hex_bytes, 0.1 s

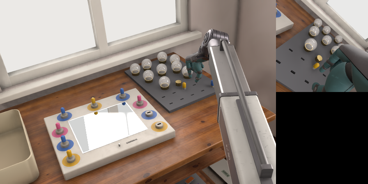R 164 673 1128, -1 100 1, -47 -1 88, 12, tips 15 26 122, 15 69 123, 6 36 87, -9 32 78, -18 32 70. Base. Camera 1566, -5 54 84, 100 10 0

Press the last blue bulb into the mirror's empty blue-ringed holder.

6DA81F8168248087FBDF6800800800800800800800800800800800800800800800800800800
